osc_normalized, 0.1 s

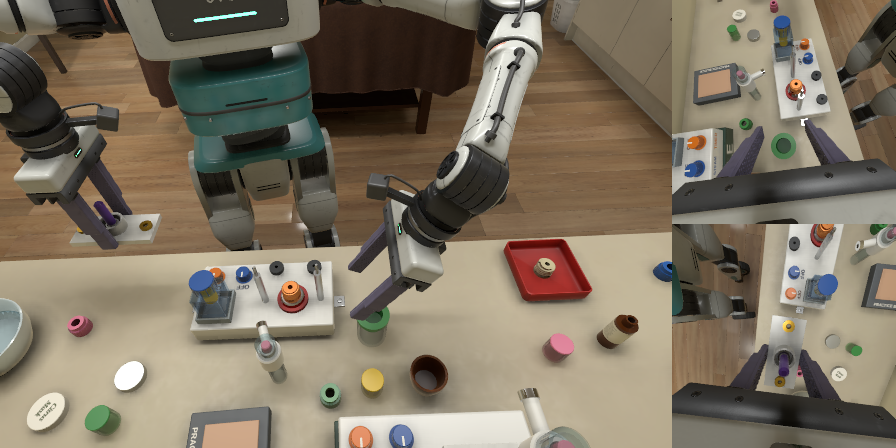R 340 -251 208, 0 0 -100, 98 -22 0, 57. L 525 118 149, -11 -47 -88, -97 23 0, 75. Base. Camera 819 29 663, -64 13 -76, 24 97 -4

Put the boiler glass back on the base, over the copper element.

[0.000, 0.000, 0.000, 0.000, 0.000, 0.000, 0.20, 0.024, 0.039, -0.052, -0.027, 0.009, 0.005, -0.18, 0.000, 0.000, 0.000]
